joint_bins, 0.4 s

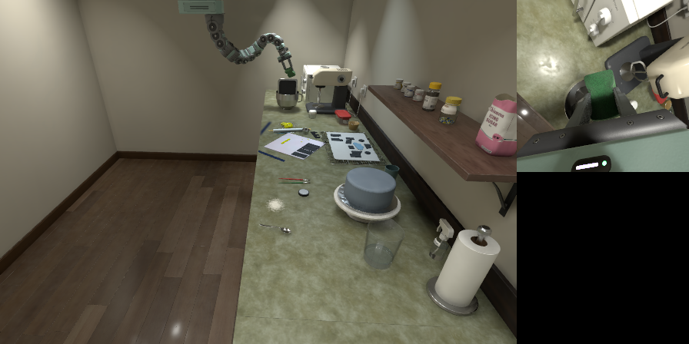R joints 5 14 -28 25 -63 -37 91, 727 69 1223, 41 -11 -91, 86 -27 42, 43. Torso joints 594. Base. Camera 587 -2578 1727, -4 86 -50, 100 5 0

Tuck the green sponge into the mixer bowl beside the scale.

155 131 121 109 120 127 132 97 125 128 128 128
